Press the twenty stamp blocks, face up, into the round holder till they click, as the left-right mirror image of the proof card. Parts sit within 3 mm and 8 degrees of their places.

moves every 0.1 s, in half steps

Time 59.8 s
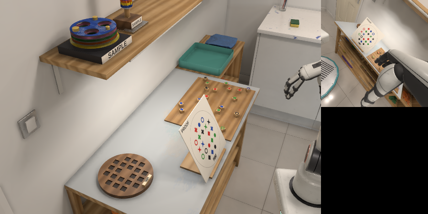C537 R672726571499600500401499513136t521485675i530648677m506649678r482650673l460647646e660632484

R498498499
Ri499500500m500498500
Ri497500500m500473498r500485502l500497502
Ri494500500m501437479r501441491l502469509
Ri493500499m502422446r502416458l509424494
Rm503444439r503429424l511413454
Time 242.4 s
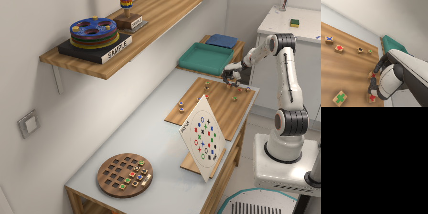C537 R607789693500600500435500576009t524543655i525585657m509563597r486558587l470557578e636664587

hold
R499498497
hold
R498496496500498500500
R489494488500496500500
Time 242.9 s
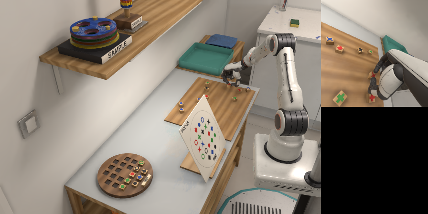C537 R607788693500600500434500575009t524543655i525585657m509563597r486558587l470557578e636664586

R475490477500492500500
R453486462497486501500
R435482453497480501500
R415484443497474501500
R402482434497470501500
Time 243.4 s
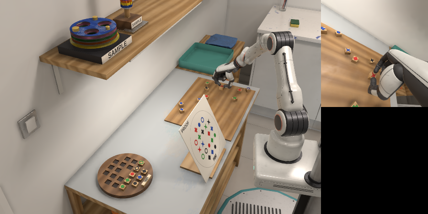C537 R589785680500600499421501562009t524543655i525585657m509563597r486558587l470557578e631660582

R395486430497468501500
R396486433497468501500
R397488431496466502500
R394488429496466502500
R397490427496468500500
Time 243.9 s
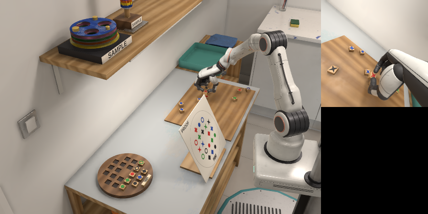C537 R561782661501600497406502534009t524543655i525585657m509563597r486558587l470557578e620657577

R400490426496468500500
R400492423496468502500
R401492422496468502500
R405494419496468502500
R405494415497468501500
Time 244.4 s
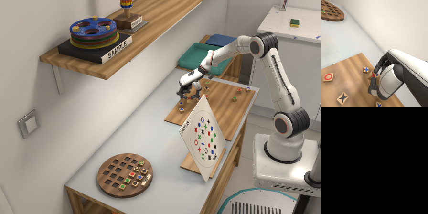C537 R533780640503600495400503504009t524543655i525585657m509563597r486558587l470557578e609657572

R408494414496468500500
R407494411496468500500
R411496409497468501500
R415496407497468501500
R416496405497468501500
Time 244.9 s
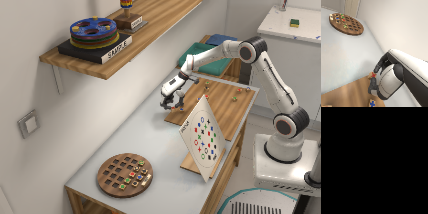C537 R509779615507600494404505473009t524543655i525585657m509563597r486558587l470557578e597660567

R418498402497468501500
R421498401496470500500
R425498399496470500500
R429502400497470501500
R430502395497470501500
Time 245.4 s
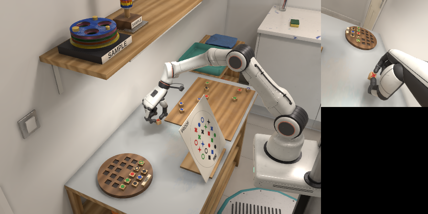C537 R489779590510599495415505448009t524543655i525585657m509563597r486558587l470557578e583667561

R432502394498472499500
R435504394498472499500
R439504392497472501500
R441506388497472501500
R447508390498474499500
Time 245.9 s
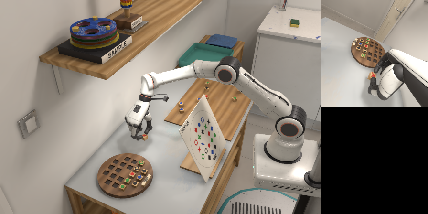C537 R470781558513599497435506425009t524543655i525585657m509563597r486558587l470557578e569676551

R452512390498474499500
R459514402497478501500
R468516417499482502500
R479516437499486502500
R485516453499490502500
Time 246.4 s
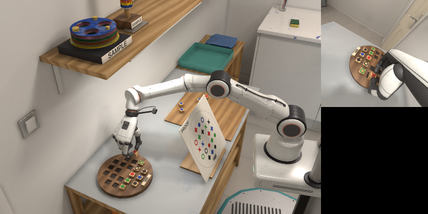C537 R460786534515599500450507414009t524543655i525585657m509563597r486558587l470557578e559688541

R491514473
R497512486497498501500
R499506497
hold
hold
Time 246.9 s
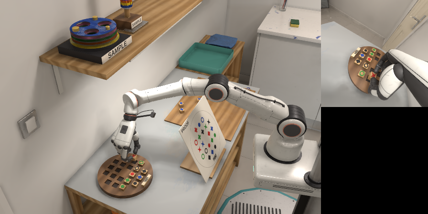C537 R459788531515599499452506413009t524543655i525585657m509563597r486558587l470557578e557691540

hold
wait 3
R503498502
R505498503
hold
R503498499
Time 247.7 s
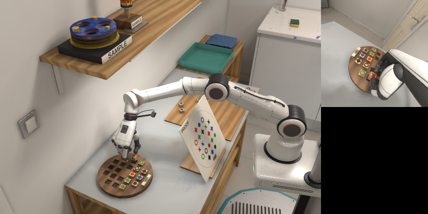C537 R460789532514599499452506413009t524543655i525585657m509563597r486558587l470557578e558691540

hold
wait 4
R500504500501500498500
R500512500
R500518500499502497500
R499514502499502497500
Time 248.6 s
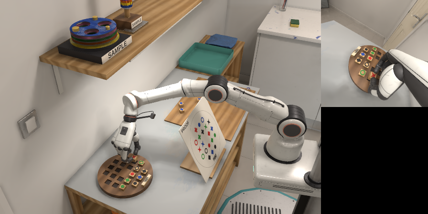C537 R459791532516599499451507413009t524543655i525585657m509563597r486558587l470557578e557693540

R499512502
R501508498
R499506497
R498508499501500503500
R504508500497500512500
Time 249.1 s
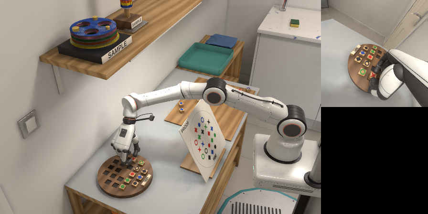C537 R459794531516599499451507413009t524543655i525584656m509562597r486558587l470557578e556696540

R511506502493500522500
R509502501496500517500
R504500500498500506500
hold
hold
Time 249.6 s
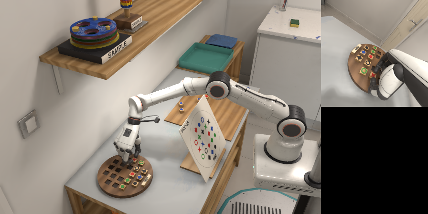C537 R459795532506600496451499413009t524543655i525584657m509562597r486558587l470557578e559689541

hold
R502496501t501502500i500499500
Rt500499500i500499500
Ri500501500
R503496499t500498500i500502500
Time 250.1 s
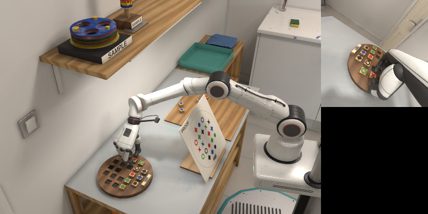C537 R459795532506600496451499413010t524542655i525584657m509562597r486558587l470557578e559689541

R503494499t500496500i499507500m500500502r500500502l500499502
R503492499t499491501i498512500m500499504r500500503l500499503
R499488497502500501500t499490501i498513499m500498505r500498504l501498504
R498484492501498503500t499494500m500499505r499500503l501499503
R494486480504498505500m500501504r499500503l500500503
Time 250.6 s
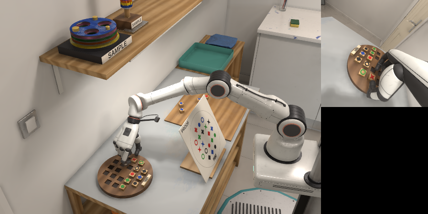C537 R459793531505600496451499413026t523532655i524599656m509561602r486557591l470555582e559687541

R490492472505498508500m500501503r500500503l500500502
R491498470505496508500
R492506478504496505500
R496514488502498504500
R502520497
